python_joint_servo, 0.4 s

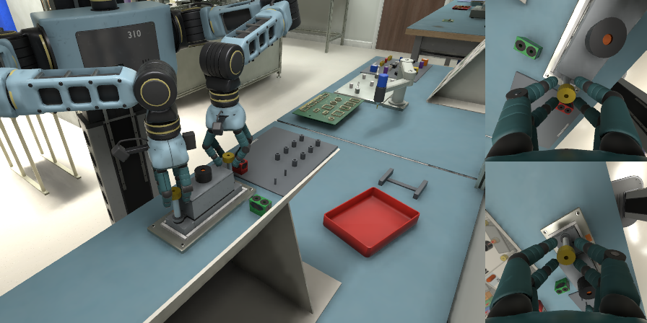R joints 94 26 -93 89 -85 89 76, 490 -72 107, -2 0 -100, -97 23 2, 23, tips 19 -20 131, 19 20 131, -19 19 131, -19 -20 131. L joints 105 32 -105 104 -80 81 -67, 447 89 107, 0 1 -100, -72 -69 -1, 22, tips 19 19 131, 19 -19 131, -19 -19 131, -19 19 131. Torso joints 679. Base. Camera 997 -270 508, -68 50 -53, 60 80 -2
right.servo_j([1.642, 0.454, -1.628, 1.558, -1.491, 1.550, 1.334])
right.gripper.move(0.023)
right.move_thumb(0.019, -0.020, 0.131)
right.move_index(0.019, 0.020, 0.131)
right.move_middle(-0.019, 0.019, 0.131)
right.move_ring(-0.019, -0.020, 0.131)
left.servo_j([1.832, 0.555, -1.834, 1.807, -1.388, 1.413, -1.165])
left.gripper.move(0.022)
left.move_thumb(0.019, 0.019, 0.131)
left.move_index(0.019, -0.019, 0.131)
left.move_middle(-0.019, -0.019, 0.131)
left.move_ring(-0.019, 0.019, 0.131)
torso.move(0.679)
base.move(0.000, 0.000, 0.000)

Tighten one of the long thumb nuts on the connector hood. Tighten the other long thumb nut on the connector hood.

right.servo_j([1.628, 0.448, -1.608, 1.564, -1.519, 1.571, 0.286])
right.gripper.move(0.022)
right.move_thumb(0.019, -0.019, 0.131)
right.move_index(0.019, 0.019, 0.131)
right.move_ring(-0.019, -0.019, 0.131)
left.servo_j([1.883, 0.544, -1.892, 1.799, -1.338, 1.373, -0.123])
left.move_index(0.019, -0.020, 0.131)
